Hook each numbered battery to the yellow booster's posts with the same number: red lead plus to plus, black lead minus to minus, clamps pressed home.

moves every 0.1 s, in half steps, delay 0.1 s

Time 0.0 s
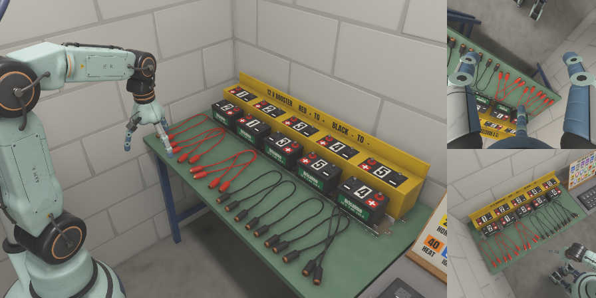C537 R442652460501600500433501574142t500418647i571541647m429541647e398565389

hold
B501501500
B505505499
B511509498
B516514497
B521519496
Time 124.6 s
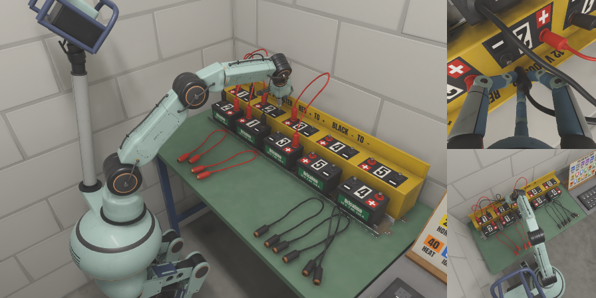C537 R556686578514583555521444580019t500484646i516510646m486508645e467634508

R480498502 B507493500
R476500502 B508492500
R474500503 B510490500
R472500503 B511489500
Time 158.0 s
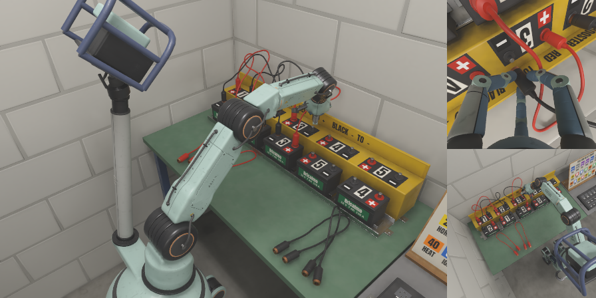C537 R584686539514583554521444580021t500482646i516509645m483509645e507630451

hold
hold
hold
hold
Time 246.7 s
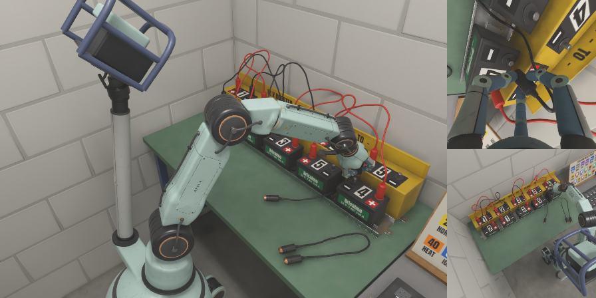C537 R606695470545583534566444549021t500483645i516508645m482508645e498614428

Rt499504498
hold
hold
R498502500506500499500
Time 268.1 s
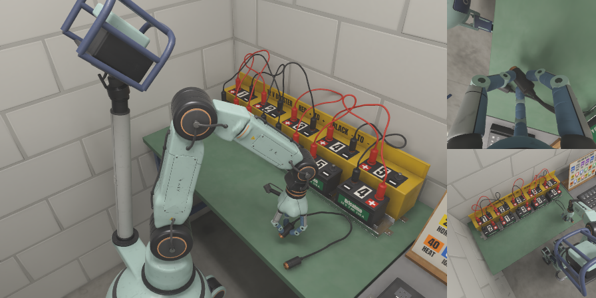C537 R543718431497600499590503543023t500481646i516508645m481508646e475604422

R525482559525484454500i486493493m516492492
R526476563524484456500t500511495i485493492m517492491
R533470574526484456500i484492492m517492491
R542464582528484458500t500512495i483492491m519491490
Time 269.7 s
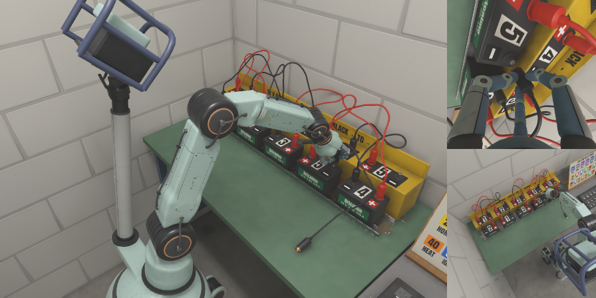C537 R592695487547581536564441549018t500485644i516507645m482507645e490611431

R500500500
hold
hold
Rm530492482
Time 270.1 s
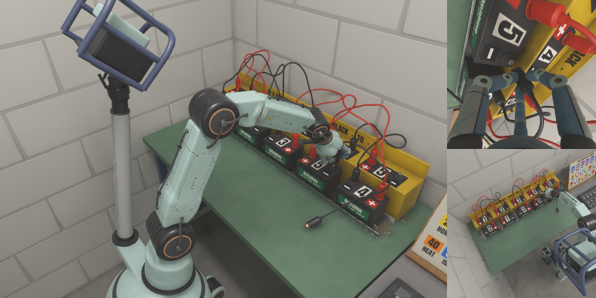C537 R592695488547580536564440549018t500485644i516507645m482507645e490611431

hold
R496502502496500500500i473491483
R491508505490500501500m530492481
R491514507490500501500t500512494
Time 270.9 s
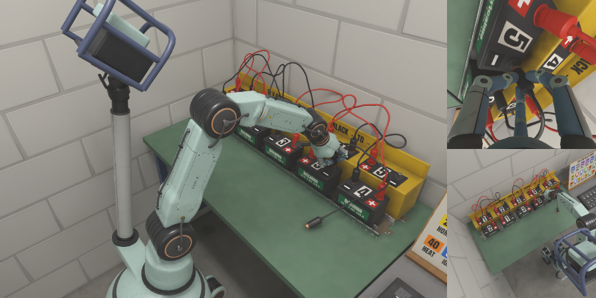C537 R591700488547582531564444553018t500486644i516508645m482507645e491612432

hold
Rt500510495i473492484
hold
hold
R500506500t500509495
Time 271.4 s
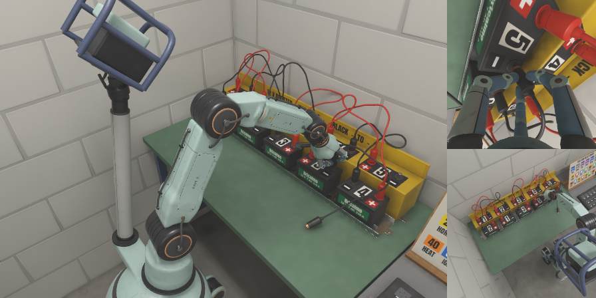C537 R591700488547582532564444552018t500486644i516508645m482508645e491612432

R500514500i472492483
R500520500t500509496
R500524500t500508496m531493481
R500526500t500507497i473491484
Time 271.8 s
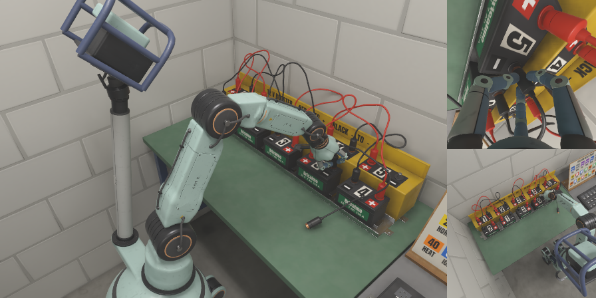C537 R591702488548582532563443552018t500488643i516510645m482509645e492612433

R500530500t500505498
R502530502t500511494i476484484m525485485
hold
R502520502498500504500
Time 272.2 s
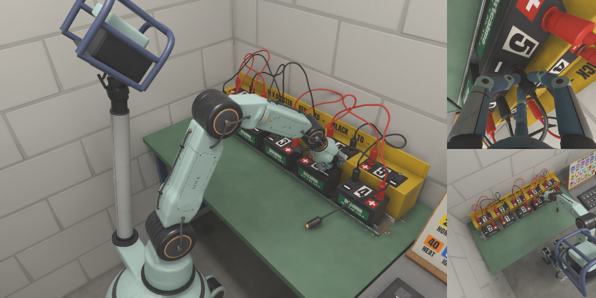C537 R591704488548582532563442552017t500490642i515511645m482510645e492613433

Rt500510494
Ri477485486m524487486
R502514502t500505497i488493494m512493494
R500502500500500502500t500499500i500500501m500500501
R500496500500500500500t500497500i502501500m498501500
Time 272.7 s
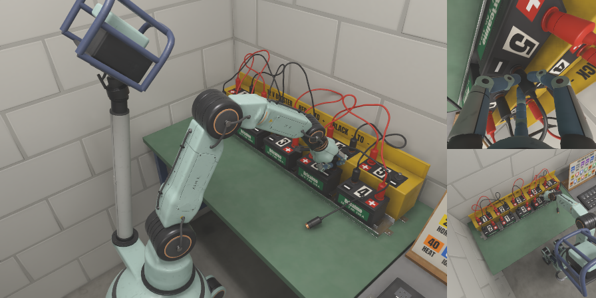C537 R591704488547582532563443552018t500489642i516511645m481510645e492612433

R502494500t500497500i502502500m498502500
R502484500
R500470500
R494452497m501500500
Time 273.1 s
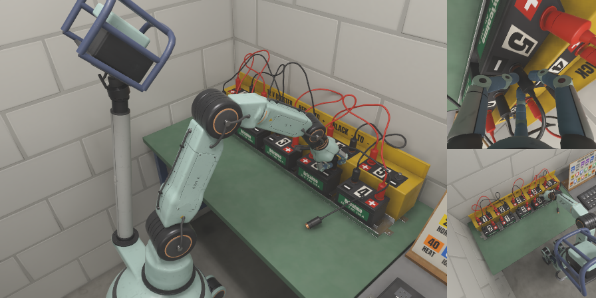C537 R591701488547582532563443552024t500486642i519512645m479512645e491612432

R489434491502498502500m502499500
R472424475501496506500t500494502i501500500m501499500
R450420455499496512500t500492503i502500501m500500501
R434442435494500520500t500491503i503500501m499501501
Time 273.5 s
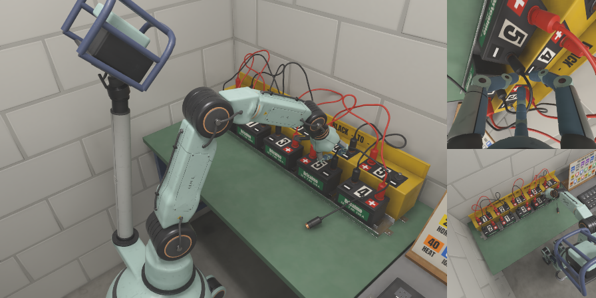C537 R586687484544583533564445553026t500483643i519513645m480511645e481607427

R427472419483506527500t500493502i503500501m498502501
R438494412477512532500t500492502i506502501m495503501
R452500415472516538500
R471502427472518542500
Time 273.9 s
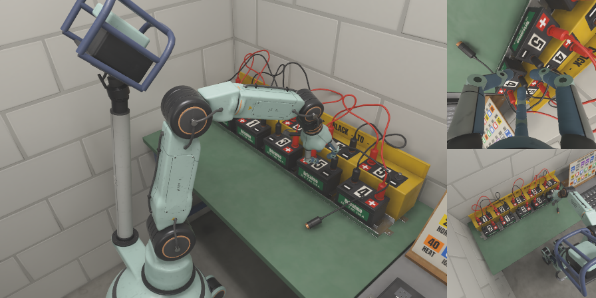C537 R571681466528594520577465554038t500473646i523513646m477513647e475604423

R493504447474520542500m498501500
R508514461476522542500t500499500
R517528469478522540500
R521544474480520538500
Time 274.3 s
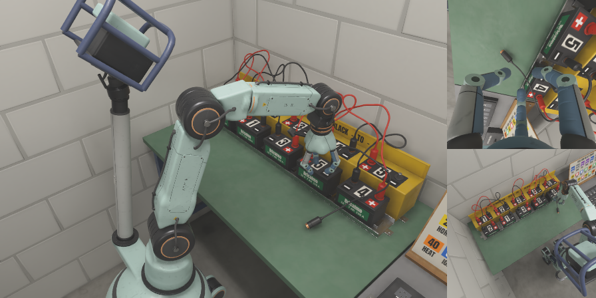C537 R569683455499600501590500544043t500471647i525515647m474515647e490610427

R520560476482520538500
R522574476484522539500
R522586476486524539500
R522594476488522539500
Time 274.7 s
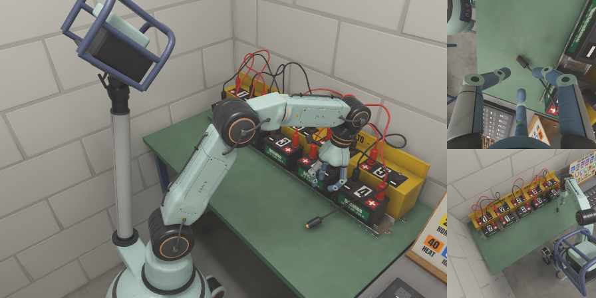C537 R573696449469595491591532527043t500470647i525515647m474515647e512625432

R522600476492522537500
R520588482495520530500
R515568485496514522500
R507540493497508514500
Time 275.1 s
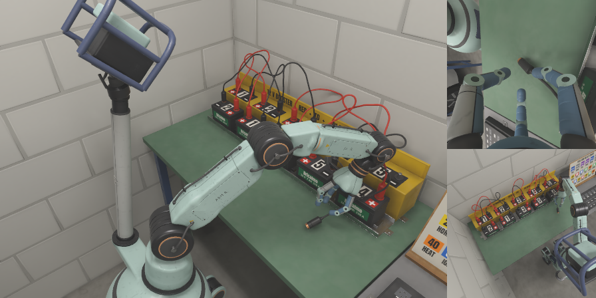C537 R576716444445583493582556511043t500470647i525515647m474515647e529644432

R502516496
hold
hold
hold
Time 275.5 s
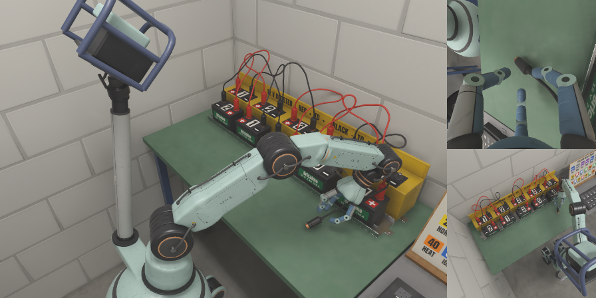C537 R577719443441581493580559509043t500470647i525515647m474515647e531647431

R494504501502496496500
R484508502503490490500
R474516503504486484500
R468528503504484482500
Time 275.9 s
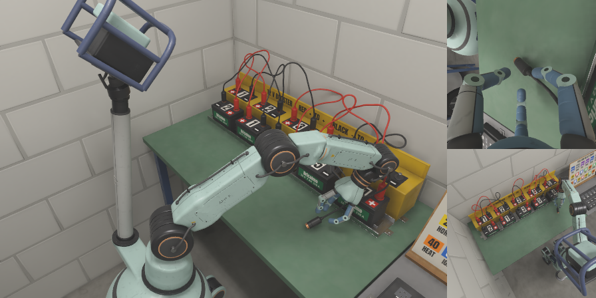C537 R575721444446584492582555513043t500470647i525515647m474515647e526640432

R474534501501488488500
R484536498500494496500
R490534499
R494528499t500506500i495497500m506497500
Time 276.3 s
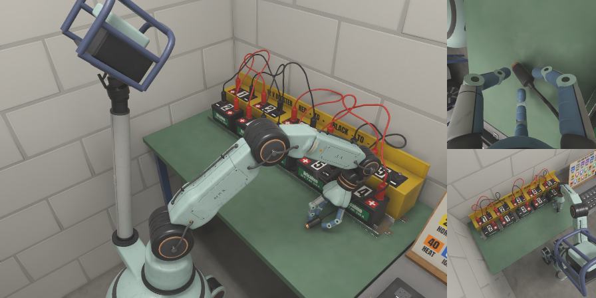C537 R570729444452587489585549520043t500470647i525515647m474515647e523637433

R498518500500500498500t500512500i489494500m511494500
Rt500512500i489494500m511494500
R500502500t500499500i489494500m511494500
R500504500t500504497i494496496m506497496
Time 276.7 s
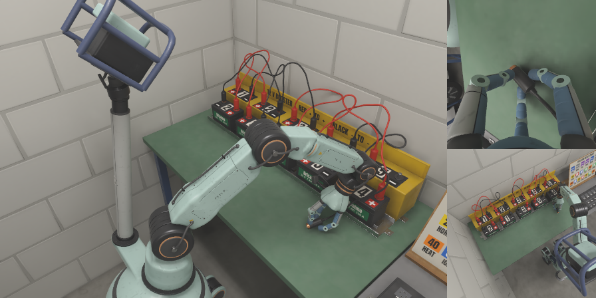C537 R569731444453587489585548520026t500479647i518511648m482510648e524637433

Rt500506497i493496495m506497495
R498504500t500509497m506498495
Rt500508497i492497495m508497496
Rt500508497i491495495m509496496
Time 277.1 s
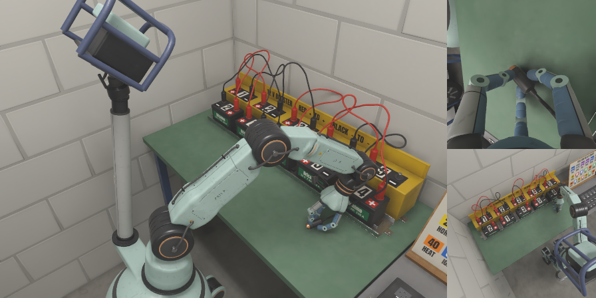C537 R569732444453587489585549520025t500479646i518510646m483509646e524637433

Rt500508496i490494494m510496495
Rt500509496i489493494m511495494
hold
Rt500511496i487493493m512494494
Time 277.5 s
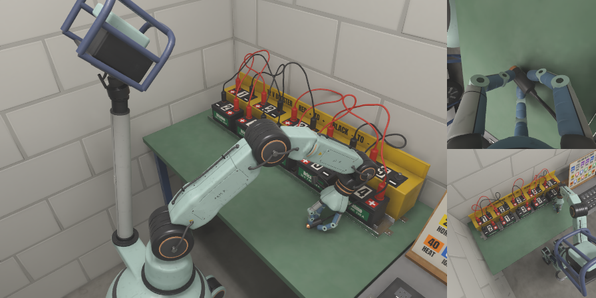C537 R569732443452587489585549520024t500479645i517509646m483509645e524637433

Rt500512495i486492492m513494493
R502500500i485491492m514493493
R506486503501500494500t500513494i485491491m515493492
R506466503503500488500t500514494i484491491m516492492
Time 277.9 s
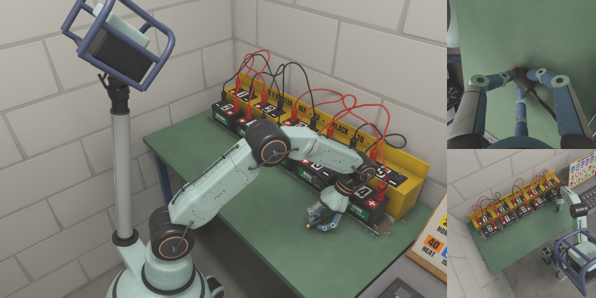C537 R569732444453588489585548520023t500480645i517509645m483509645e523636433

R498438502506500476500t500514493i483490490m517491491
R490420499510500463500t500515493i482489490m518491490
R480416498510502455500t500516493i481489489m519490490
R476414498511502451500t500516492i480488488m520490489
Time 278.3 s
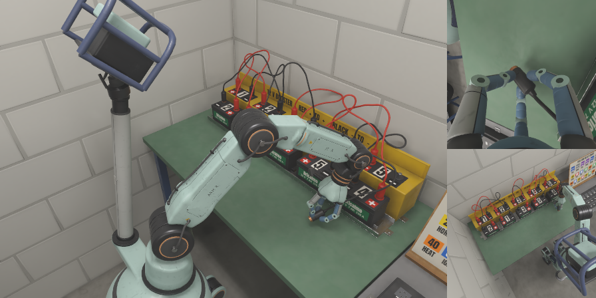C537 R569716444478597495595523522022t500480645i517509645m484509645e505619429

R478404498513500451500t500517492i479488487m521489488
R484390496513500451500t500518491i478487486m522489487
R488382497511502453500i477486485m522488486
R492380497510502455500t500519490i476486485m523488486
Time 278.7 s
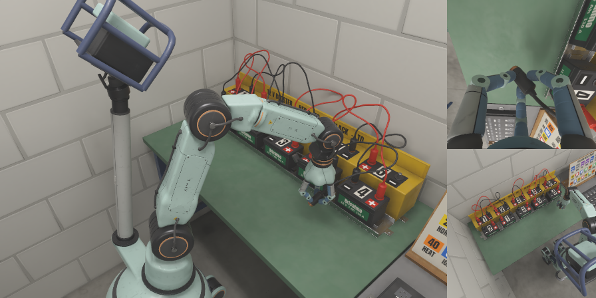C537 R566696444511599503597489522022t500481645i517509645m484509645e475604422

R508384501510500455500
R530394503510500455500
R563420512510502461500
R592448523507502469500
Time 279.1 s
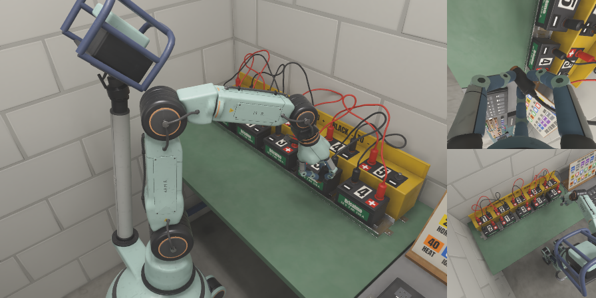C537 R571671444544589510587455520022t500481645i517509645m484509645e461602419

R609480537504500478500
R610504545503500486500
R612514547503500492500
R616514545501500494500
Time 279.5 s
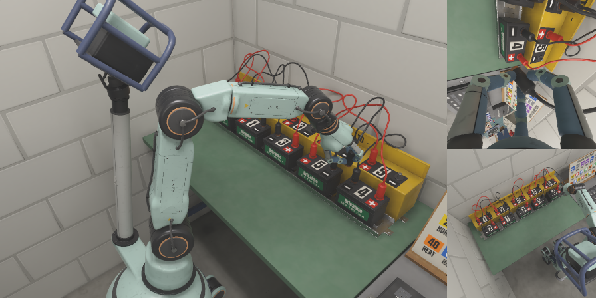C537 R594667452555582513580443518022t500481645i517509645m484509645e479605423

R621512540
R621512534
R622518528
R614528525
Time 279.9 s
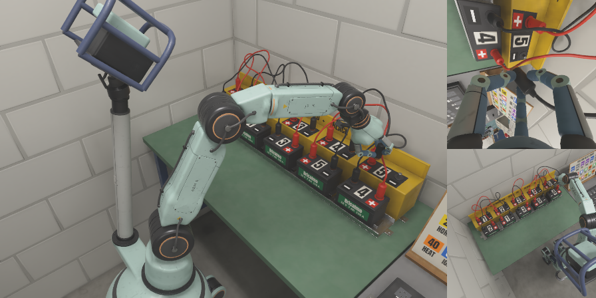C537 R620669460557581512579442518022t500481645i517509645m484509645e504619430

R590554521
R565576514
R537570508
R516550504
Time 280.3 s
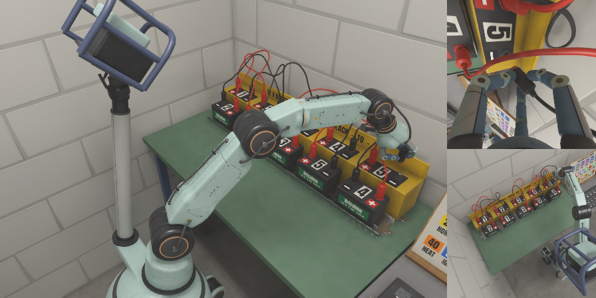C537 R638681464557581512579442518022t500481645i517509645m484509645e519632433

R504524500t500520490i475486484m524486484
hold
hold
hold
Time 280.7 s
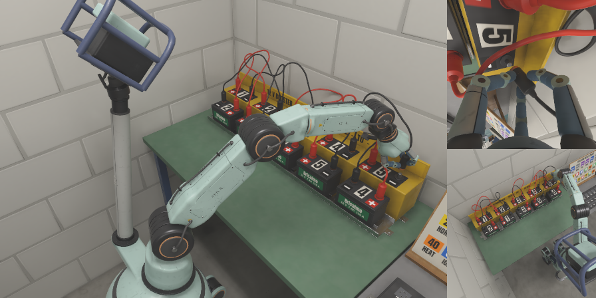C537 R639686464557581512579442517022t500481645i517509645m484508645e520633433

hold
R500502500
hold
R500504498502500498500
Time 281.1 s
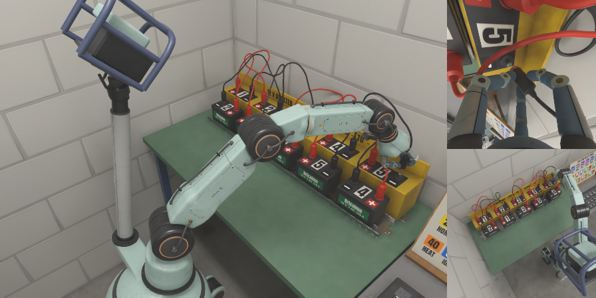C537 R639686464557581512579442517022t500481645i517509645m484508645e520633433

R500508496503500494500
R499514494503498490500
R499520494503498490500
R499522494
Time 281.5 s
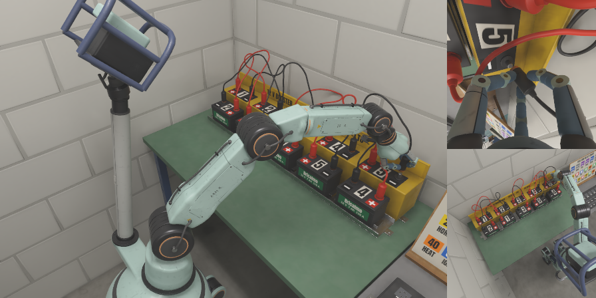C537 R639688464561578514576438516022t500481645i517509645m484508645e517630432

R500518496500500496500
R500514498
R500512500
R500512498
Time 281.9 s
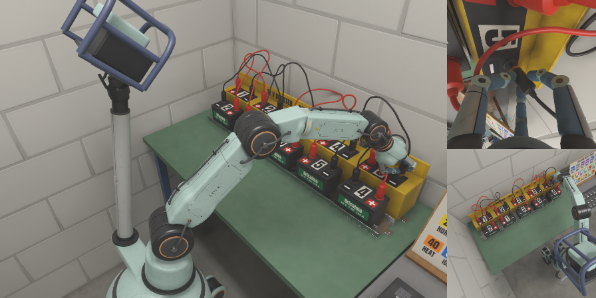C537 R639692463563577514575436516021t500482645i517510645m484509645e517630433

R502508498
hold
hold
hold
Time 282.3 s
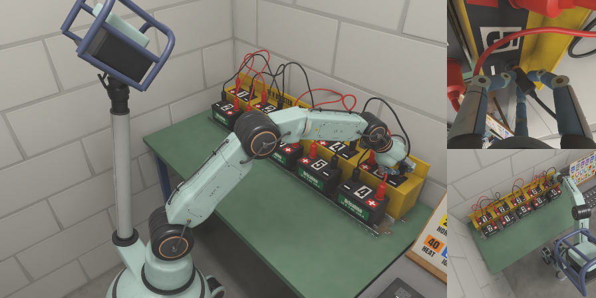C537 R639692463563577514575436516021t500482645i517510645m484509645e517630433

R502512498
R502520498
R502526498
R502530498
R502532498
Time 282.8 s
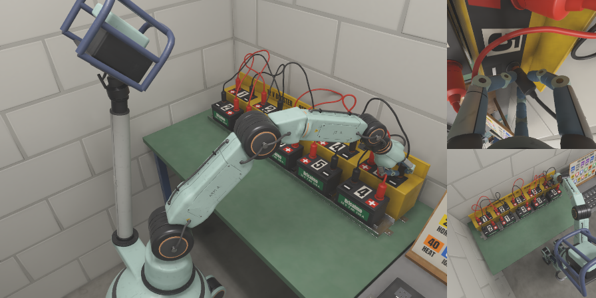C537 R639694463563576515575435516021t500483645i516511645m484510645e517630433

R504536498
R504536498
hold
hold
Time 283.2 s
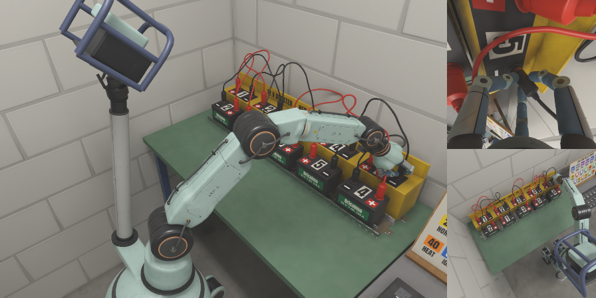C537 R639695463564576515574435516020t500487643i516513645m484511645e517630433

R506534499
R506538499
hold
hold
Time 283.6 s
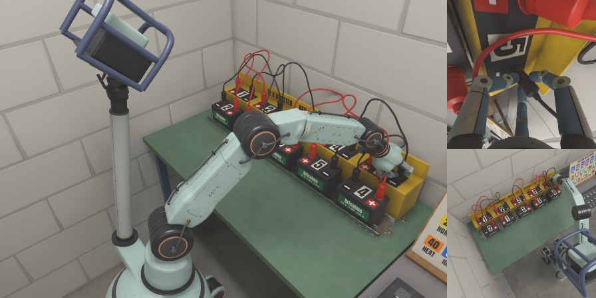C537 R638696463564576515574435516020t500487643i517513645m484511645e517630433

hold
hold
hold
R504516498500500502500t500512494m524485485
R502502498t500505497i483487491m516490491
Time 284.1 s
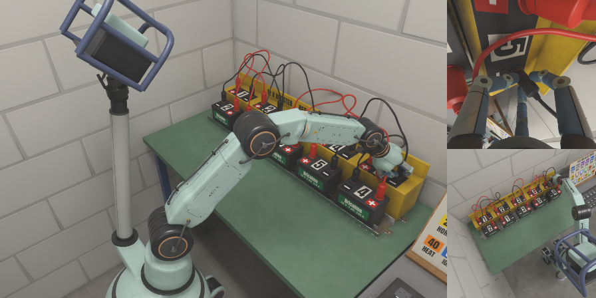C537 R638696464563576515574435516020t500487643i517513645m484511645e517630433

R500496498500500500500t500494502i497495499m502497499
R498492498t500489503i504500501m495503501
R498480500t500489503i505501501m494504502
R498464500t500491502i504502500m494505501
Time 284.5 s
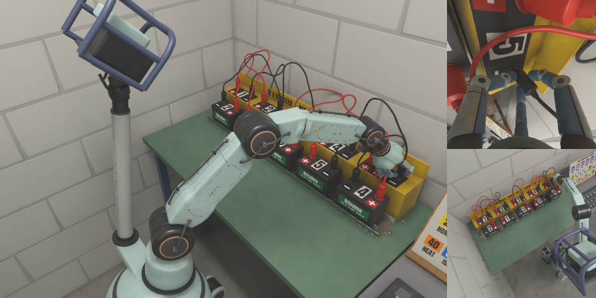C537 R638694463563576515575435516028t500479646i520511646m481510646e516629433

R492444497t500494501m497502501
R482426494i500501500
R459410490m501499500
R437404486t500502500i499500500
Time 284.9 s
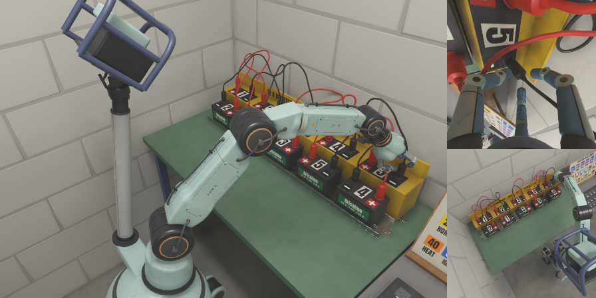C537 R635681463563576515574435516038t500471647i522513646m477513647e510623431

R421406484t500503500
R413416482498500504500
R406426479497500508500
R400438478497500510500t500495500i505503500m495503500
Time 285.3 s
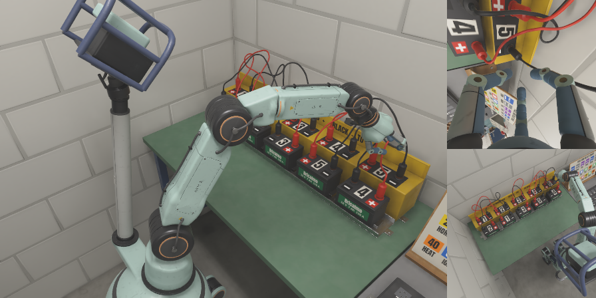C537 R618661459563577514575436517035t500474647i522513646m478513647e492611426

R390460475497498512500t500492500i508504500m492505500
R384484473496496516500m493504500
R384506469494488522500
R386522469494480525500
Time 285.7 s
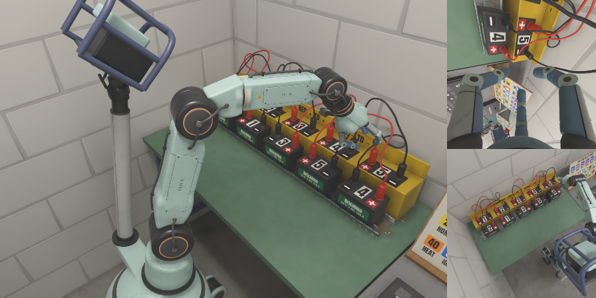C537 R593654453555582514580443520050t500467647i529517646m471517647e472604421

R390536469491472529500
R394550472487466531500
R404562473485464531500
R418568476485466529500
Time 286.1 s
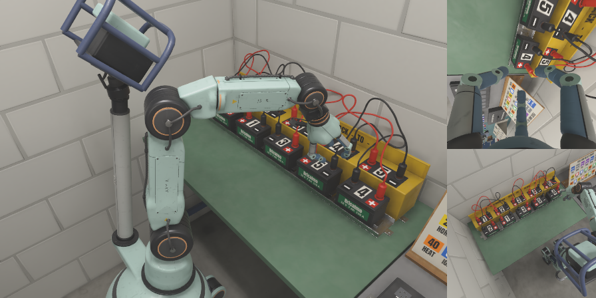C537 R568663447534593517583462542052t500466647i530517646m471517647e461602419

R437560482488472525500
R459544488490480517500
R480524494493490509500
hold
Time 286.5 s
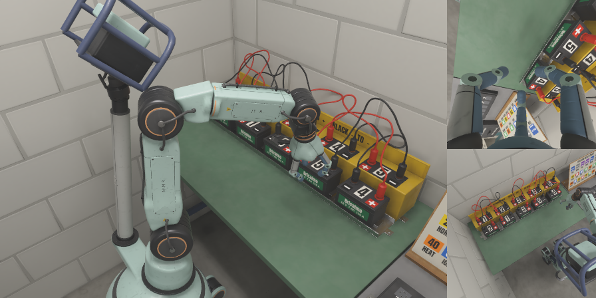C537 R556674443517598513578478559052t500466647i530517646m470517647e460602419

R500502500
hold
hold
hold
